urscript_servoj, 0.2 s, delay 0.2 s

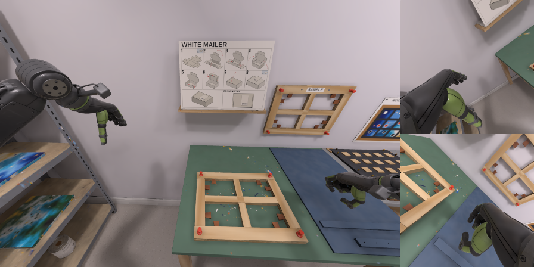R joints 102 96 -106 104 90 -49 -3, 419 -483 129, -1 1 -100, 98 17 -1, 14, tips 18 26 106, 17 68 108, 6 43 75, -10 40 66, -21 39 60. L joints 94 64 -61 102 76 -91 35, 502 329 337, 1 0 -100, -100 0 -1, 96, tips 15 12 123, 21 -106 124, 4 -106 125, -13 -107 122, -28 -104 102. Torso joints 399. Base. Camera 110 3 589, 84 4 -54, 5 -100 0
servoj([1.7729, 1.6747, -1.8560, 1.8104, 1.5629, -0.8540, -0.0451]) # right
rq_move(217) # right
set_thumb([0.018, 0.026, 0.106]) # right
set_index([0.017, 0.068, 0.108]) # right
set_middle([0.006, 0.043, 0.075]) # right
set_ring([-0.010, 0.040, 0.066]) # right
set_little([-0.021, 0.039, 0.060]) # right
servoj([1.6425, 1.1125, -1.0721, 1.7824, 1.3232, -1.5860, 0.6023]) # left
rq_move(0) # left
set_thumb([0.015, 0.012, 0.123]) # left
set_index([0.021, -0.106, 0.124]) # left
set_middle([0.004, -0.106, 0.125]) # left
set_ring([-0.013, -0.107, 0.122]) # left
set_little([-0.028, -0.104, 0.102]) # left
set_torso([0.399])
set_base([0.000, 0.000, 0.0000])

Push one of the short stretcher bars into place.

servoj([1.7729, 1.6783, -1.8522, 1.8048, 1.5707, -0.8592, -0.0596]) # right
set_ring([-0.010, 0.040, 0.067]) # right
set_base([0.000, 0.000, 0.0001])
